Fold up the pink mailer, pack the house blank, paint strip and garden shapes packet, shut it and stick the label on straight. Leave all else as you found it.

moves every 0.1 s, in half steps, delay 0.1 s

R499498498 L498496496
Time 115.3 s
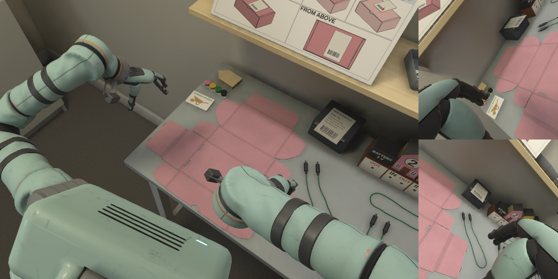C557 R529656313500600500581500559081t513490603i518589604m503590605e556586246 L459658383500600499419499442080t513510603i518411604m503411605e379649349

E490502
R500496496 E465507
R500496496 E433513
L501496497 E408518
E400520
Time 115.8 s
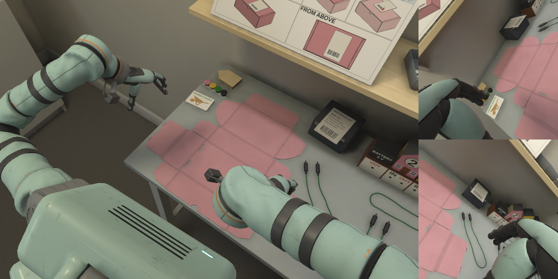C557 R529656313500600500581500559081t513490603i518589604m503590605e556586246 L459658383500600499419499442080t513510603i518411604m503411605e379649349

E412517
E442511
hold
hold
hold
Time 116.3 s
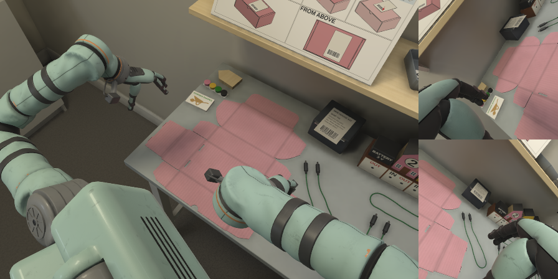C557 R529656313500600500581500559081t513490603i518589604m503590605e556586246 L459658383500600499419499442080t513510603i518411604m503411605e379649349

hold
hold
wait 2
R498486496e490482497 L498484496e490470493
R496466495501500498500e479456492 L496466495501500498500e479432488
R496452495e473442490 L496454495e479416488
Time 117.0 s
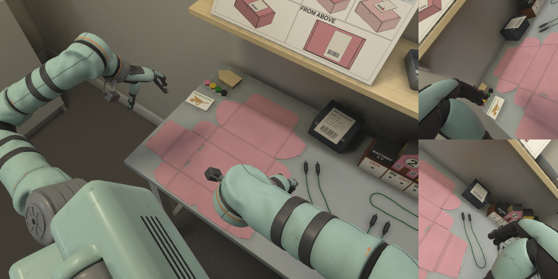C557 R529653313500600500581500559081t513490603i518589604m503590605e553581244 L459655383500600499419500441080t513510603i518411604m503411605e376642348

R497454493e477444491 L496452495e486420492
R500462497e482452494 L500460497e491430496
R504478501e487468501 L503478500e496450499
R506496502499500502500e493488503 L504494501499500502500
R503502500
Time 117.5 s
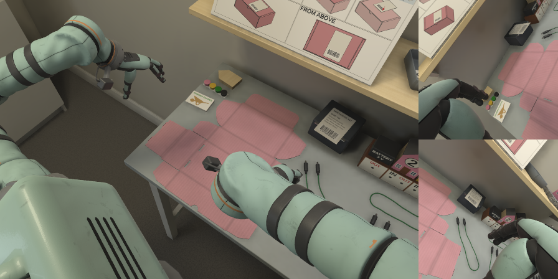C557 R529645313500600499581500559081t513490603i518589604m503590605e549570243 L459647383500600499419499441080t513510603i518411604m503411605e374626347

hold
hold
hold
B500502503
B498508514
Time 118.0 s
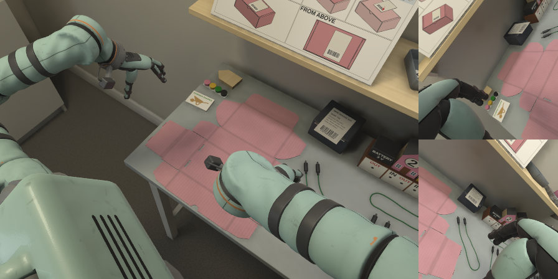C557 R529645313500600500581500559081t513490603i518589604m503590605e548570243 L458647383500600499419499441080t513510603i518411604m503411605e373626347

B496517530
B495525546
B493531558
B492535563
B492535563
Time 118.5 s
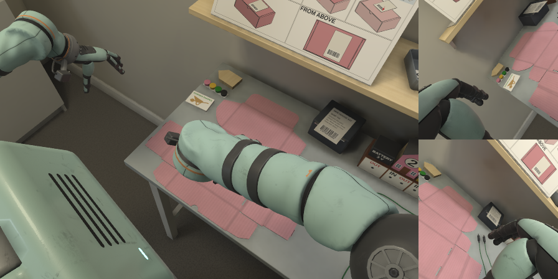C557 R507646332500600499571501571081t513490603i518589604m503590605e539570262 L427647390500600499429499429080t513510603i518411604m503411605e353627341

B493531556
B494524544
B496515528
R510496493501500502500 B499506512
L509494496501500502500
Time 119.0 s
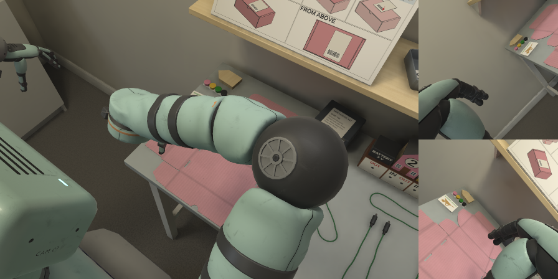C557 R480645347500600500558500581081t513490603i518589604m503590605e523570286 L392647391501600499442500419080t513510603i518411604m503411605e324626330

hold
hold
hold
hold
hold
